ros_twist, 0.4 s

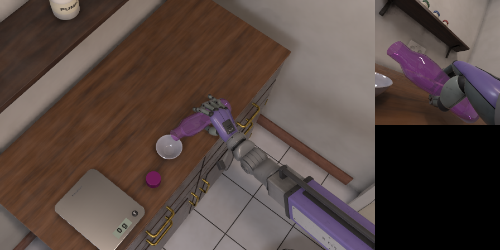R 736 -163 60, 81 -4 -58, 55 -31 78, 25, tips 16 26 121, 21 71 123, 4 61 122, -12 69 119, -28 99 100. Camera 430 435 1335, 22 -39 -90, -79 -61 7

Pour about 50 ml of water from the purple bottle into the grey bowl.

twist: {linear: {x: 0.000, y: -0.001, z: -0.007}, angular: {x: -0.08, y: 0.02, z: 0.00}}
gripper: {position: 0.010}
thumb: {thumb_x: 0.002, thumb_y: 0.006, thumb_z: -0.004}
index: {index_x: 0.000, index_y: 0.000, index_z: 0.000}
middle: {middle_x: 0.000, middle_y: 0.000, middle_z: 0.000}
ring: {ring_x: 0.000, ring_y: 0.000, ring_z: 0.000}
little: {little_x: 0.000, little_y: 0.000, little_z: 0.000}
